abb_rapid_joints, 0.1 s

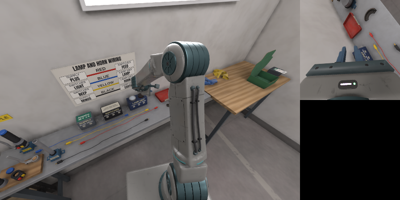R joints 6 27 23 112 97 -43 8, 637 2 256, 57 -43 -70, -71 17 -69, 25. Torso joints 564. Camera 4 134 778, 70 -14 -70, -20 -98 0
MoveAbsJ [6.4,26.6,23.2,112.2,96.6,-43.0,8.3], vmax, fine, tool0;
g_MoveTo 24.6;
Set_torso [563.6];

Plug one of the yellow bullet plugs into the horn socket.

MoveAbsJ [3.1,32.7,23.3,108.3,98.8,-48.8,-0.3], vmax, fine, tool0;
